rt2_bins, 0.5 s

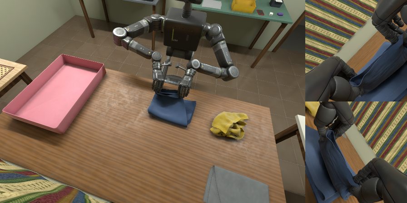R 559 -49 83, 50 0 -87, 74 52 43, 0, tips 17 39 124, 22 53 126, 3 47 125, -12 47 122, -28 49 109. L 555 102 82, 50 0 -87, -85 20 -49, 0, tips 16 -35 124, 22 -52 126, 3 -49 126, -13 -47 122, -27 -48 109. Base. Camera 1190 89 870, -55 -15 -82, -30 96 2

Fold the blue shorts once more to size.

0 107 130 107 129 105 128 255 128 128 128 128 128 128 128 128 128 128 128 128 128 128 128 107 130 107 128 106 128 255 128 128 128 128 128 128 128 128 128 128 128 128 128 128 128 128 128 128
